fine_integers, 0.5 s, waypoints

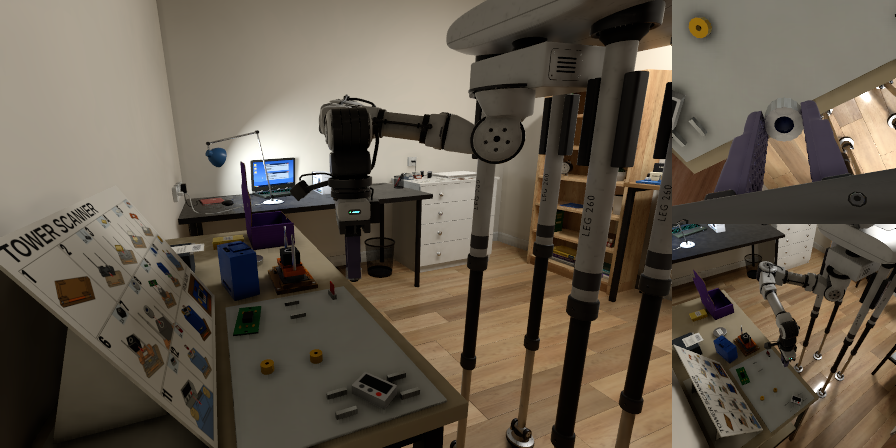R 644 107 946, -1 1 -100, -31 -95 -1, 26. Base. Camera 862 607 1160, -34 -91 -24, -93 36 -3
64429,10707,94640,-30938,4972,140,2619,0,0,0

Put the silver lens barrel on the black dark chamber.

67388,-7440,98809,-31394,793,128,2143,-4,13,0
